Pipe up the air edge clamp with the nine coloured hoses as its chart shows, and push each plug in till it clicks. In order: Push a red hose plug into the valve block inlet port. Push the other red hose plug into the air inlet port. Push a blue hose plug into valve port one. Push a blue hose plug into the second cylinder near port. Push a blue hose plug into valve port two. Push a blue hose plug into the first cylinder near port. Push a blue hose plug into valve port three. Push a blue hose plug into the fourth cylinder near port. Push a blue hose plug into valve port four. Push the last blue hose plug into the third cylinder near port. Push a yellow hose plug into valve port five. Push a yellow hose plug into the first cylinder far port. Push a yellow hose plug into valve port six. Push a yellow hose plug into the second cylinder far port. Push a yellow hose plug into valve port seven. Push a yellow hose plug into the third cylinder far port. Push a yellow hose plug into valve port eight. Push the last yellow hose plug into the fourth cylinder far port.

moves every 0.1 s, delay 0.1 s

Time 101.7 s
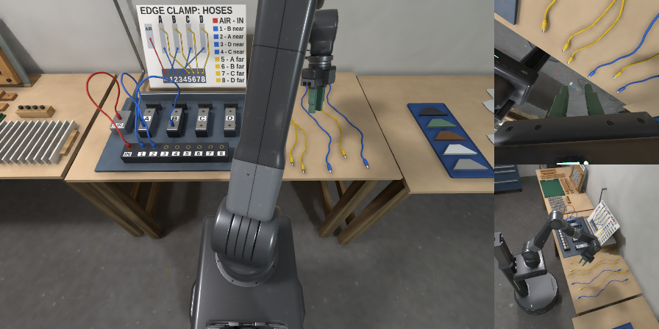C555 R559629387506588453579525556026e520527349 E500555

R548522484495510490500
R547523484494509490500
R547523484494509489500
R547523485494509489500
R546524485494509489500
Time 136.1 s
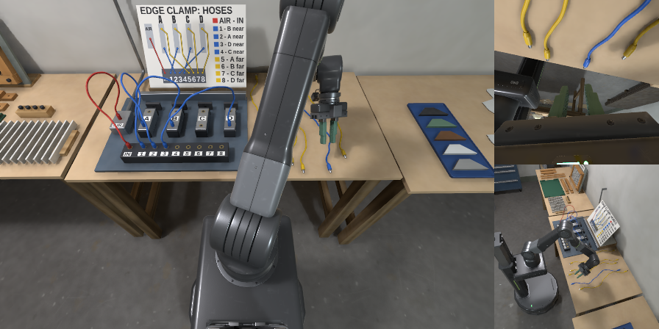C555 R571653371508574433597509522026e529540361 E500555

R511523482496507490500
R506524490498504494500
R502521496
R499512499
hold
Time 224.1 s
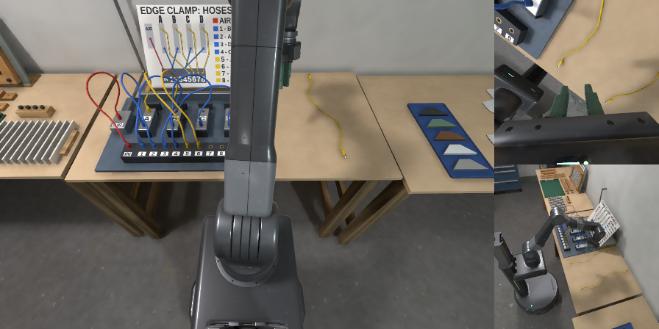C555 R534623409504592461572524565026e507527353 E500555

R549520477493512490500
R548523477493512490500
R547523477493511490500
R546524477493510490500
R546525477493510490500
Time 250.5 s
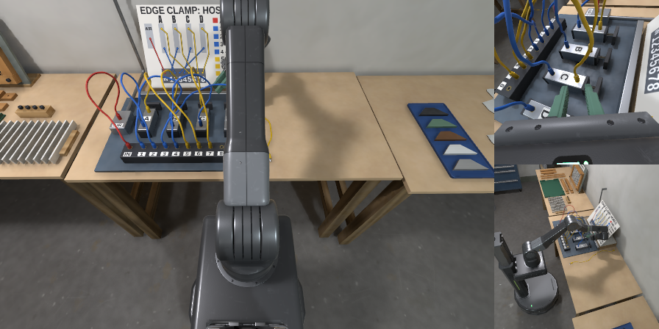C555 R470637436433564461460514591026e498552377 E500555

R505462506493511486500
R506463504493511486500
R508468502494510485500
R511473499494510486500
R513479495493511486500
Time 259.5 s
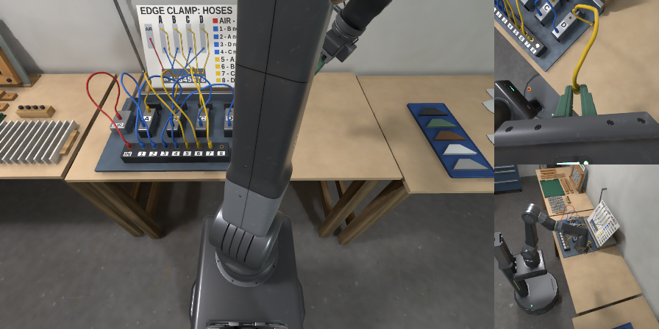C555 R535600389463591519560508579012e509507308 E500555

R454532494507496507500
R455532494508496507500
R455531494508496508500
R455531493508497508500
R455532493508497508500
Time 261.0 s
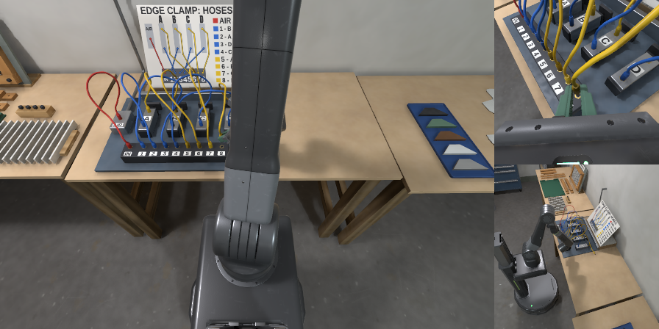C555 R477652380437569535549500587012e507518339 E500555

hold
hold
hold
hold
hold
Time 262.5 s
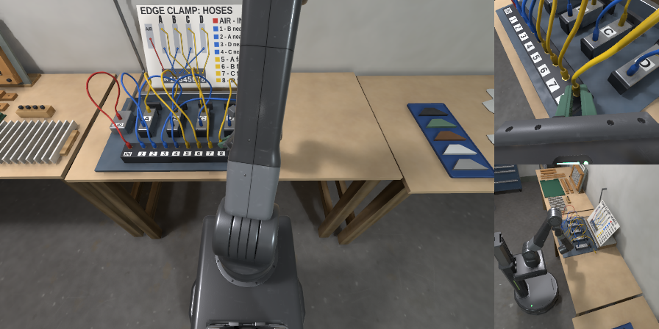C555 R477657381437569535549500587012e509523346 E500555

R500507499
R500508499
R500508500
R500509500
R500508500
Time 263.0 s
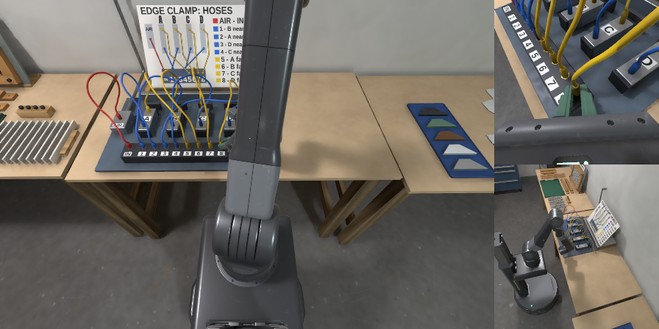C555 R477659381436568536548500587012e511525350 E500555

R499508500
hold
hold
R500503500
R500498500
hold
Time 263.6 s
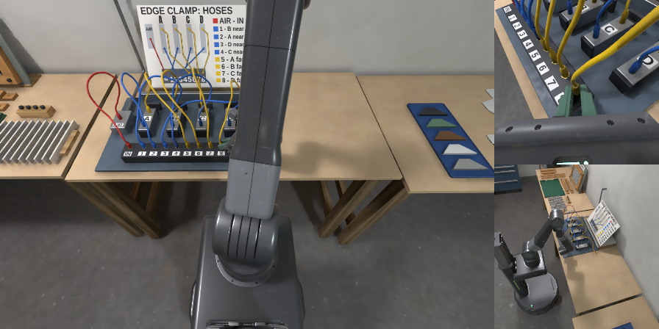C555 R477659381436568535549500587012e510524349 E500555

R500497500
hold
hold
R500498500501500501514
R500499500
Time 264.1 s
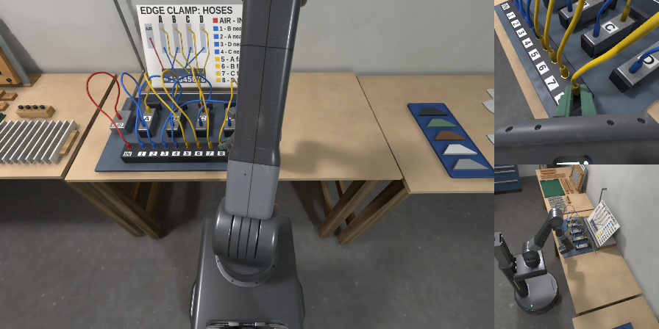C555 R477659380437570535548500588012e510524348 E500555

hold
hold
hold
hold
R508490494
R517480489500500499500
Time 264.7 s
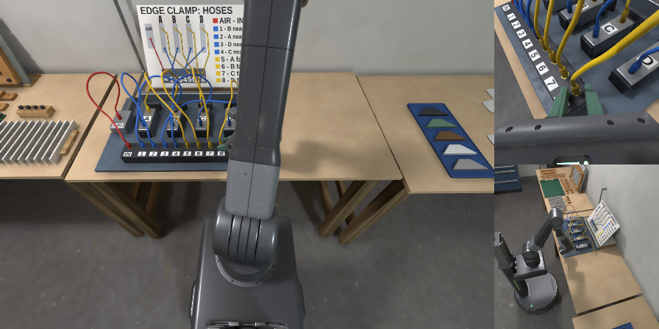C555 R477659380437569535548500587026e510523347 E500555

R525469485500499497500
R529466485500497494500
R531474490500494489500
R533486497500492485500
R533494503499491483500
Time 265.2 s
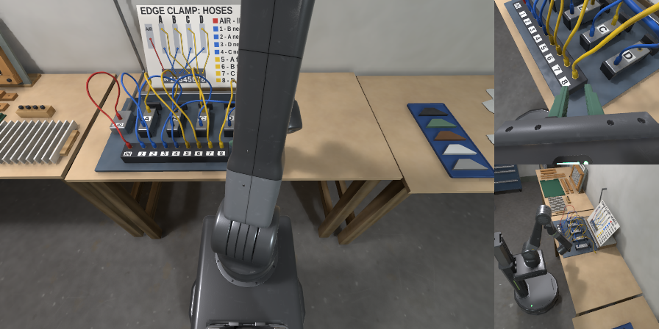C555 R492644375443576532543494590026e509512324 E500555

R532497505499491482500
R530499506500491482500
R530501506500491482500
R531502506500491482500
R531502507500491482500
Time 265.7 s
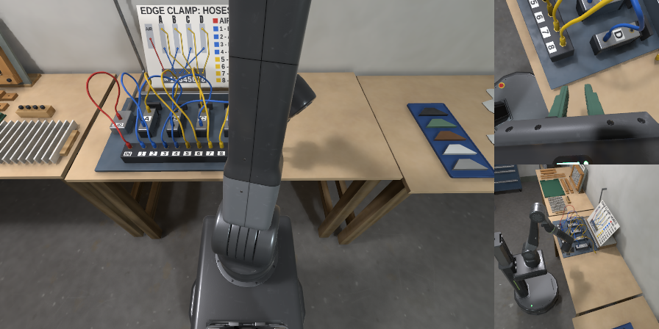C555 R510643378468592523522483596026e506510320 E500555

R530501507500491482500
R530502507499491482500
R530502507500491482500
R530502508500491482500
R530502507500491482500
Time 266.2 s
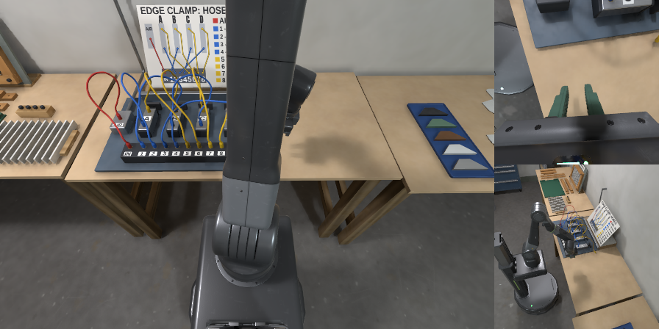C555 R527644381495598519499481598026e505511322 E500555

R531502508500491481500
R530501508500491482500
R529501508500491482500
R529501507500492483500
R526501507500493484500
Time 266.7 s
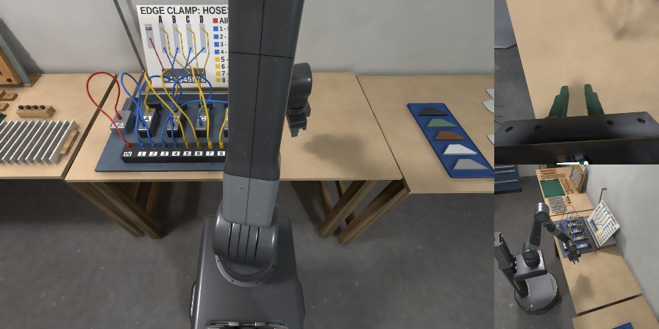C555 R543645386523595520478485596026e507513328 E500555

R524500507500493486500
R521500506500493487500
R521500505500493487500
R520499506500493487500
R521499506500493488500
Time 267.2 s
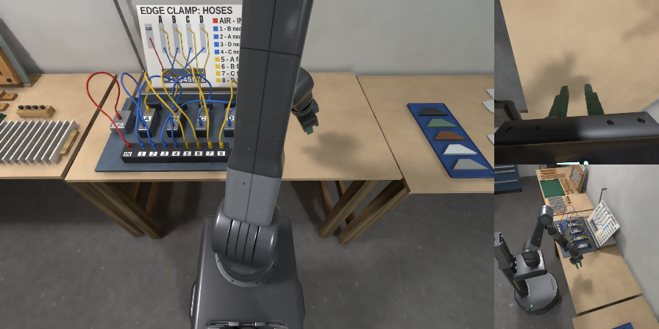C555 R555645389543587523463493593026e512516333 E500555

R521499506501493488500
R518498506501494489500
R514498505500495491500
R508498503500497495500
R502499501501499498500
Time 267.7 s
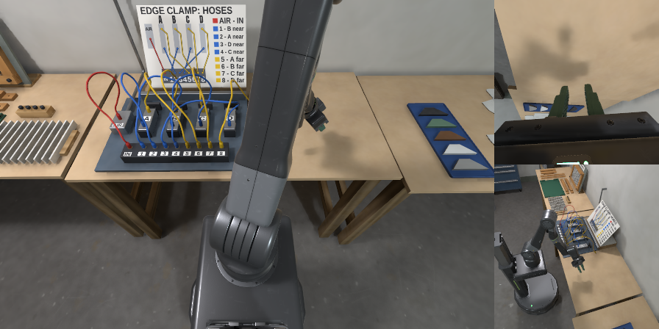C555 R563645392554579528455500589026e519518335 E500555

hold
hold
R491500508500502500500
R480501519499505501500
R470502529499507501500
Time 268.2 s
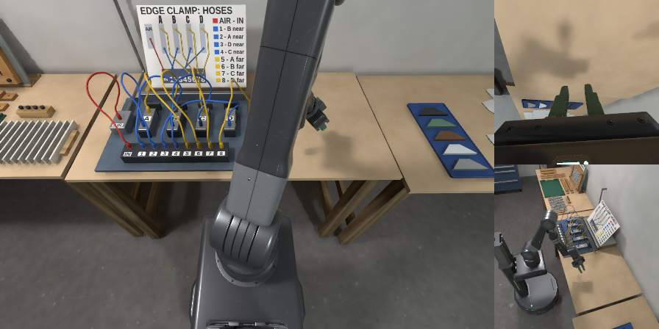C555 R561645395555579527456499590026e515519339 E500555

R464503534500508502500
R461503537500508502500
R460503538499509502500
R460503538499509502500
R460504537499509503500
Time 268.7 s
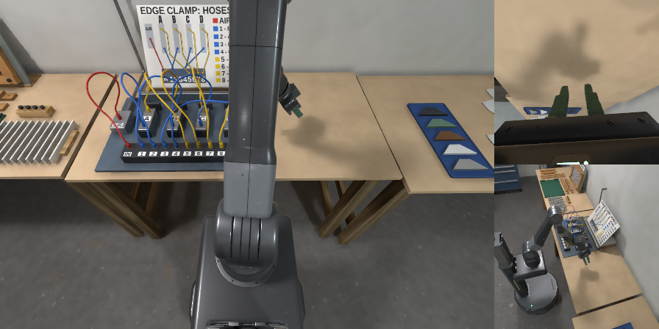C555 R542647414556581518471499596026e499526352 E500555

R461504537499509503500
R461504537500509502500
R461504537500509502500
R461505537499508502500
R461507538499508502500
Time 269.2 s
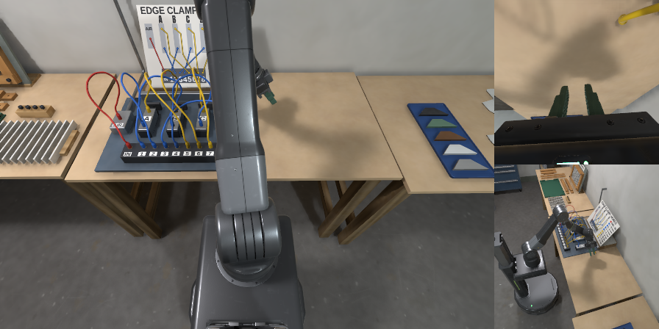C555 R518650436554584507488500599026e486538365 E500555

R463510536500508502500
R469516529500507502500
R477521521500505502500
R488522511
R497519503501501500500
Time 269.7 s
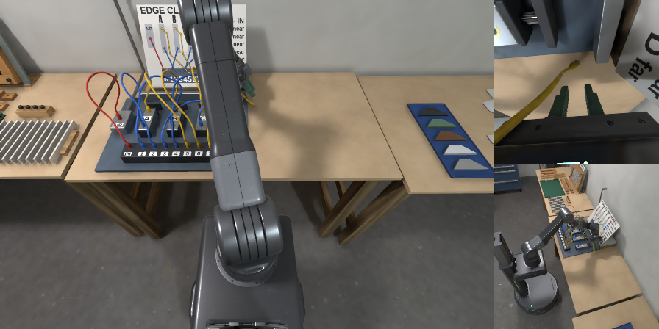C555 R504659450552585500499501600026e478554376 E500555

R500511500
hold
hold
R501499499
hold
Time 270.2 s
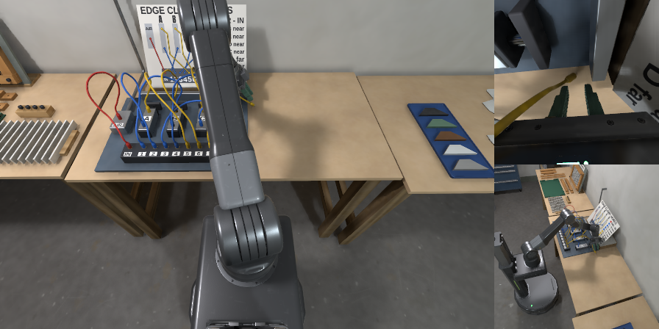C555 R504662450552585500500500600026e477556377 E500555

hold
R501499499
hold
hold
R501499498
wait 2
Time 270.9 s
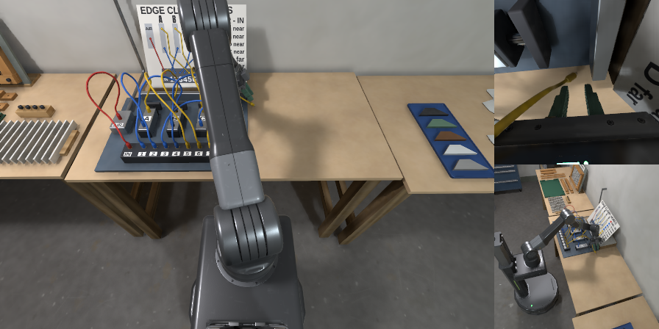C555 R504662450552585500499500600026e477556377 E500555

R501500499500495500495
R502500499500490500500
R502500498500486500500
R502501498500483500500
R502502497500481500500
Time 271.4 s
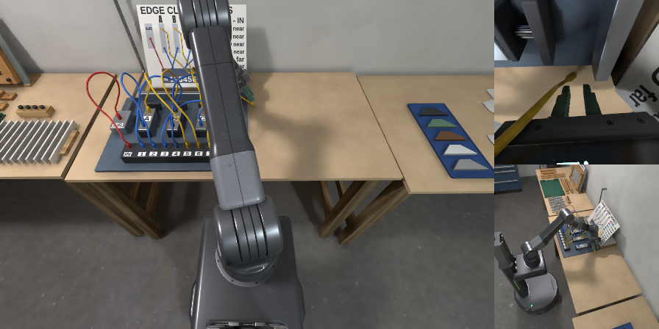C555 R505662449551585510480500598021e478552374 E500555

R502502497500481501500
R502501498500481501500
R502501498500481500500
R502501497501483500500
R501501498501485500500
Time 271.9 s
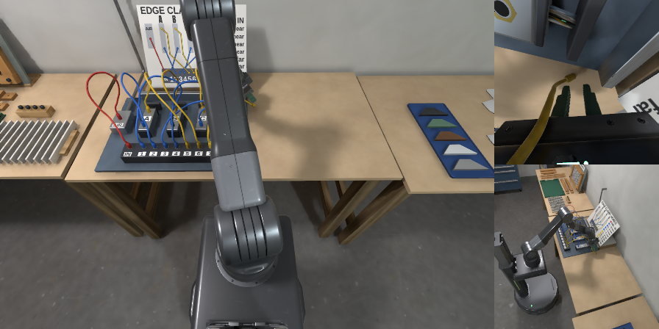C555 R505664449545585527448500585021e481546371 E500555

R501501498500489500500
R501500498500492500500
hold
R500499499500498500500
hold
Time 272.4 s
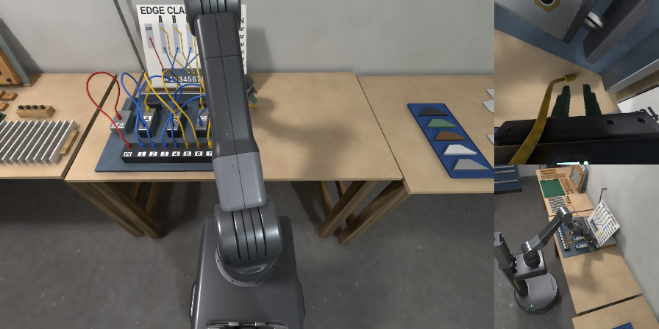C555 R506664448541585532437500578021e483545370 E500555

hold
hold
R502495500497499504505
R504491501494498507500
R506487501491498510500
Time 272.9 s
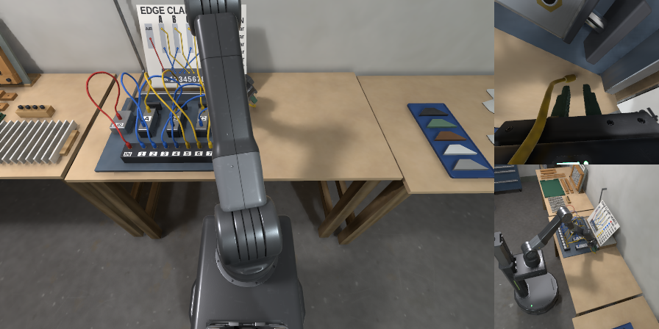C555 R506663449537588530436500577021e485544369 E500555

R506487499489497513500
R509487496488496514500
R513490492487496514500
R518494487488496514500
R521498483489496513500
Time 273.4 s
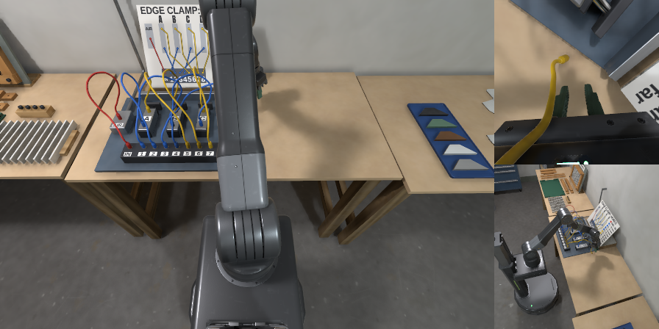C555 R512657446512599510431500572026e494541368 E500555

R520500484491497510500
R515501487493498508500
R508500492
R503499497
hold
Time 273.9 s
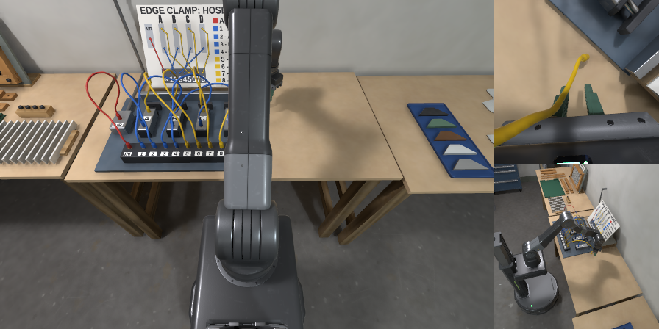C555 R519657441500600501429499570026e501542369 E500555

hold
hold
hold
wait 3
R500500497497499504500
R501500495495498509500
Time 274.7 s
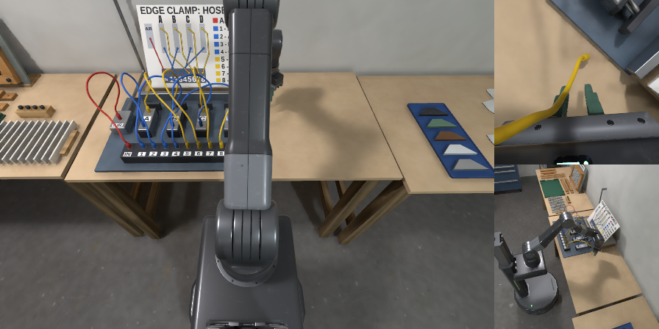C555 R519658441499600500429499570026e502543370 E500555

R503499494493498512500
R504499492491498515500
R504499492490498516500
R505498492490498517500
R504498491490497517500
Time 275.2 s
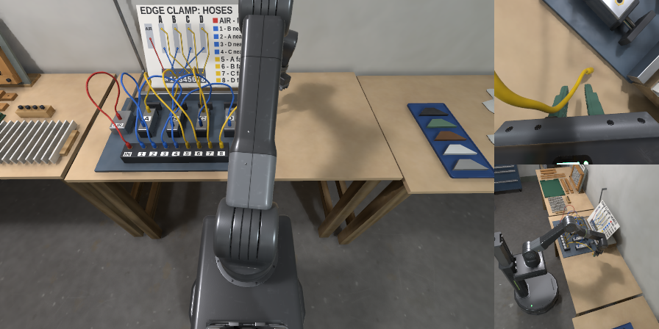C555 R521657437472594482427491568026e511550374 E500555

R504498491490497517500
R504498492490497516500
R505497492490498516500
R505497492490498516500
R505497493491498515500
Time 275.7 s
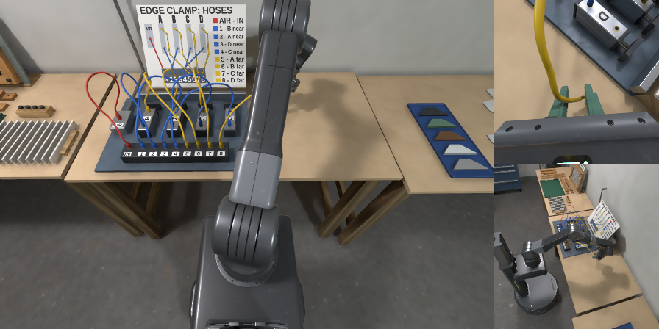C555 R523657433449579466428482567026e522562380 E500555

R503498494493498512500
R502498495494499509500
hold
hold
hold
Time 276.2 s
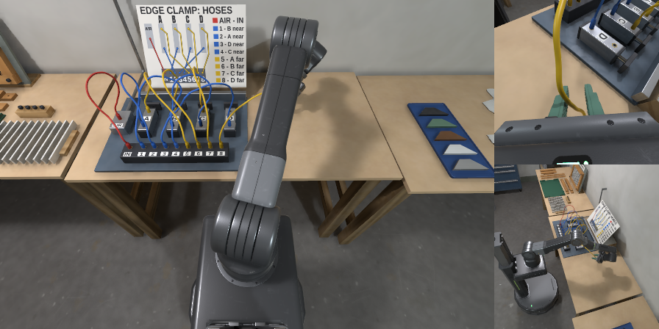C555 R525656431438566457430478567026e526570383 E500555

hold
hold
hold
hold
R498499499
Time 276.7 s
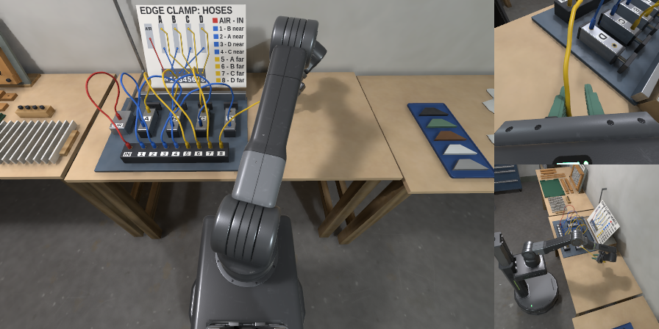C555 R525656431438566457430478567026e526570383 E500555

hold
hold
hold
hold
R501496501503500497500
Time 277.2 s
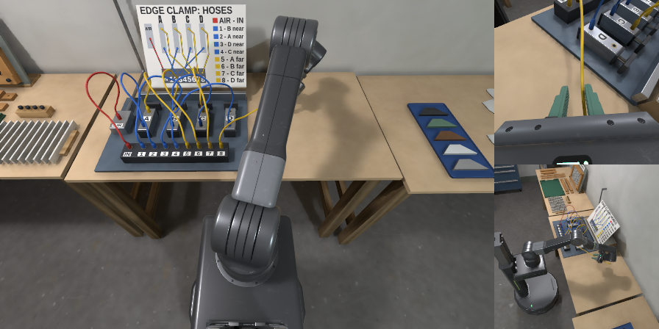C555 R524656431438566457430478567026e526570383 E500555

R502491503506500494500
R503486504510500490500
R504484506512501488500
R505485509513501487500
R505490511513501486500
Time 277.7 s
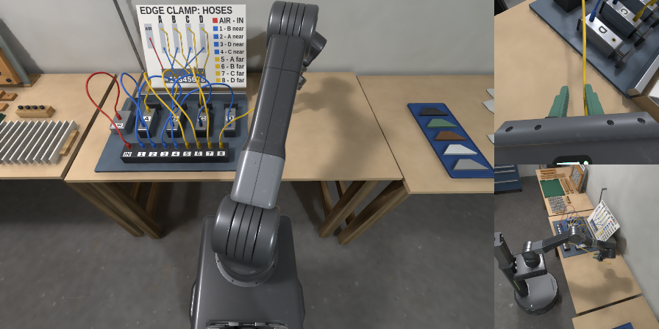C555 R526650434449580469427478565026e521556377 E500555

R506494512513501486500
R507496513513501486500
R508497515513500486500
R508499516513500486500
R509501516514501486500
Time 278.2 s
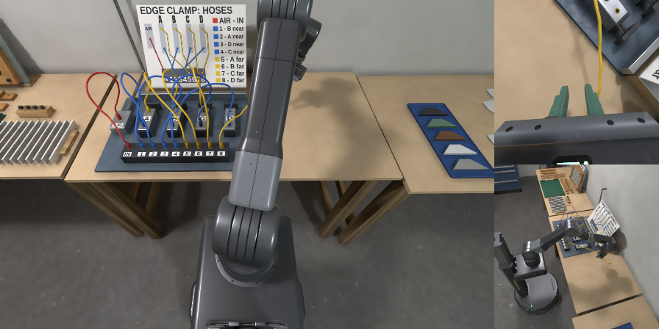C555 R531648443474596493422483560026e515546371 E500555

R509501516514501486500
R509500516513501486500
R509501517513501486500
R509502517514501486500
R509503517514501486500
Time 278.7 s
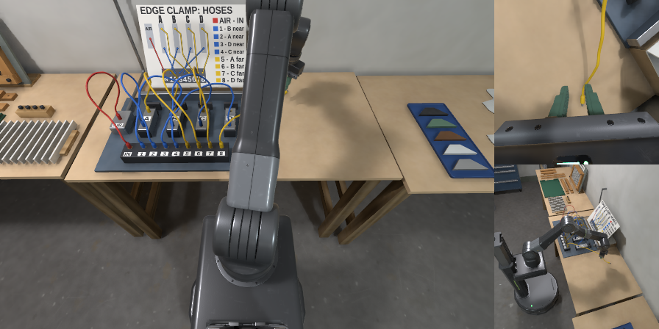C555 R536649452499598518419488558026e510542368 E500555

R510503517513501486500
R510503518513501486500
R510503517513501486500
R510504516513501487500
R508504515512501488500
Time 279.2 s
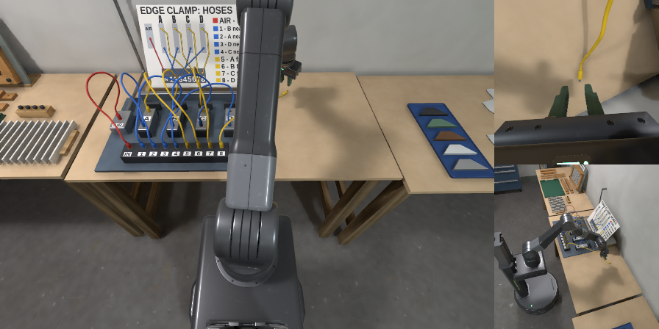C555 R541651461521590538418495557026e507542369 E500555

R507504513511501490500
R505503510509501491500
R505503508508500493500
R505504508507500493500
R505505508506500494500
